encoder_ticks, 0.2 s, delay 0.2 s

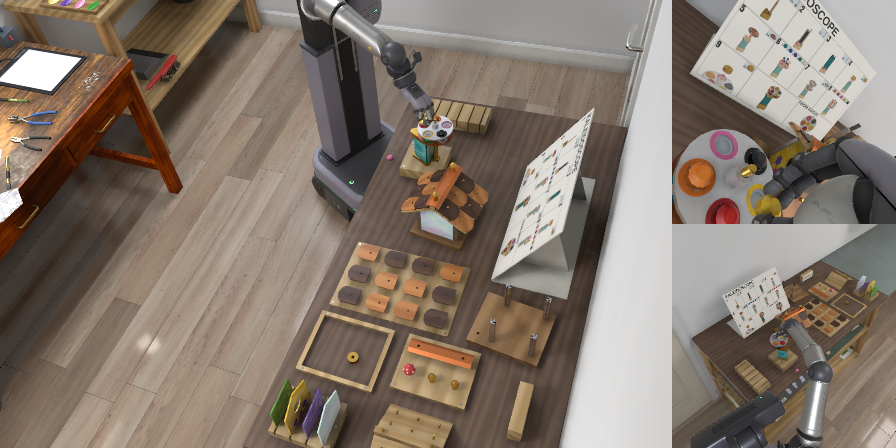R joints 135 26 21 66 -41 -39 11, 656 -241 204, 0 0 -100, 100 0 0, 14, tips 13 26 105, 20 52 106, 5 52 105, -8 36 47. Torso joints 737. Base. Camera 1750 -1174 1527, -56 30 -77, 61 78 -13
3583,2344,2287,2804,1581,1604,2172,14,13,26,105,20,52,106,5,52,105,-8,36,47,737,0,0,2048

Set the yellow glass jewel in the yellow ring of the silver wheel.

3508,2331,2311,2719,1597,1603,2140,0,14,35,101,19,48,104,5,48,103,-8,36,47,737,0,0,2048
